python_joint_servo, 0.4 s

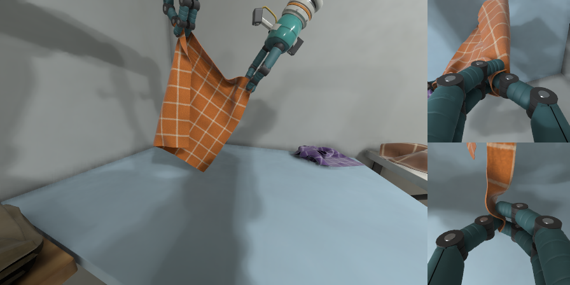R joints 132 73 -104 93 132 -55 39, 576 -136 236, 21 50 -84, 98 -10 18, 0, tips 0 -2 145, 12 4 147, -12 4 147. L joints 152 39 -110 64 -53 84 95, 578 34 352, 24 0 -97, 67 72 17, 0, tips 0 -3 143, 12 -2 146, -12 -5 147. Torso joints 425. Base. Head -5 15. Camera 195 -8 188, 96 -8 -26, -9 -100 0
right.servo_j([2.309, 1.271, -1.809, 1.618, 2.295, -0.952, 0.675])
right.gripper.move(0.000)
right.move_thumb(0.000, -0.002, 0.145)
right.move_index(0.012, 0.004, 0.147)
right.move_middle(-0.012, 0.004, 0.147)
left.servo_j([2.660, 0.681, -1.913, 1.120, -0.929, 1.466, 1.653])
left.gripper.move(0.000)
left.move_thumb(0.000, -0.003, 0.143)
left.move_index(0.012, -0.002, 0.146)
left.move_middle(-0.012, -0.005, 0.147)
torso.move(0.425)
base.move(0.000, 0.000, 0.000)
head.move(-0.088, 0.263)

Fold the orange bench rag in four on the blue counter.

right.servo_j([2.424, 1.227, -1.878, 1.579, 2.196, -1.089, 0.720])
right.move_thumb(0.000, 0.026, 0.126)
right.move_index(0.012, -0.019, 0.134)
right.move_middle(-0.012, -0.020, 0.133)
left.servo_j([2.618, 0.715, -1.877, 1.197, -0.985, 1.428, 1.409])
left.move_thumb(0.000, -0.026, 0.126)
left.move_index(0.012, 0.019, 0.133)
left.move_middle(-0.012, 0.018, 0.133)
torso.move(0.427)
